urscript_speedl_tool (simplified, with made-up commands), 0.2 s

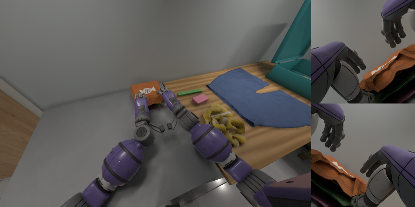R 31 426 439, -35 62 70, -34 -78 52, 54, tips 15 13 125, 21 81 126, 4 81 126, -13 82 121. L -73 426 401, -19 62 76, 8 78 -62, 54, tips 15 -13 124, 21 -81 125, 4 -82 126, -13 -81 122. Base. Head -11 47. Camera 1283, 0 73 68, 100 0 0

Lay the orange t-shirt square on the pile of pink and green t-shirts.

right: speedl(in_tool([0.000, -0.018, -0.024, 0.04, 0.01, 0.01]), a=5)
right: rq_move(109)
right: set_thumb([-0.001, -0.006, 0.000])
right: set_index([0.000, 0.000, 0.000])
right: set_middle([0.000, 0.008, 0.000])
right: set_ring([0.000, 0.008, 0.000])
left: speedl(in_tool([0.003, 0.019, -0.021, -0.04, 0.00, 0.01]), a=5)
left: rq_move(109)
left: set_thumb([0.000, 0.000, 0.000])
left: set_index([0.000, 0.000, 0.000])
left: set_middle([0.000, 0.000, 0.000])
left: set_ring([0.000, 0.000, 0.000])
set_base([0.000, 0.000, 0.00])
set_head([0.00, 0.00])
